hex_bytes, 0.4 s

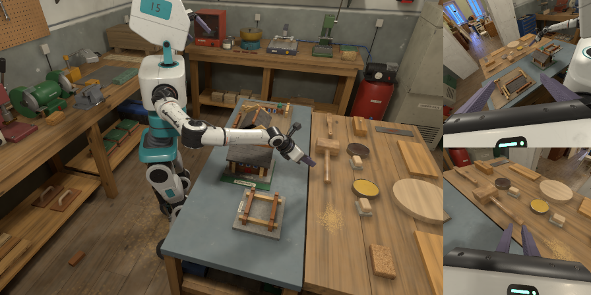R 385 743 927, 72 65 25, 32 0 -95, 24. L -117 395 1616, 67 50 -54, -68 12 -72, 128. Base. Camera 881, 0 59 81, 100 -1 0

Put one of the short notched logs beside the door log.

80D7EF80F800800800CF17F98027F4800800800000800800A38
